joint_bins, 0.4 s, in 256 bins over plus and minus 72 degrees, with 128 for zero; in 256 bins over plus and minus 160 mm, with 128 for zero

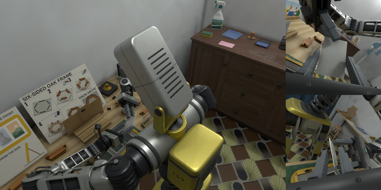R joints 50 29 -55 74 130 -109 40, 349 -84 181, -78 58 -23, 27 65 71, 24. L joints 72 44 -115 113 -145 -25 46, 330 -34 159, 1 -100 -8, -92 -4 40, 59. Torso joints 444. Base. Camera -233 399 1014, 52 -52 -67, -72 -69 -3

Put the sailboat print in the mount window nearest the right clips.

128 128 128 127 128 127 128 55 128 128 128 128 128 128 128 128 128 128 128 128
